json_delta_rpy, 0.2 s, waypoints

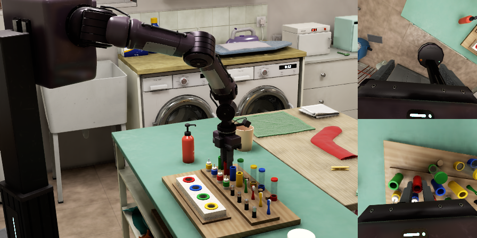R 525 -313 73, 0 -1 -100, -19 -98 1, 22. L 369 299 534, 0 0 -100, 0 -100 0, 110. Base. Camera -718 -1385 809, 65 69 -32, 72 -69 -3

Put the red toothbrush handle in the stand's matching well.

{"right": {"position": {"x": 0.0, "y": 0.2, "z": 18.4}, "rotation": {"roll": 0.3, "pitch": 0.1, "yaw": 0.0}, "grip": 0.00}, "left": {"position": {"x": 0.0, "y": -0.7, "z": 0.2}, "rotation": {"roll": 0.0, "pitch": -0.1, "yaw": 0.0}}, "base": {"forward": 0.0, "left": -0.2, "turn_left": 0.0}}
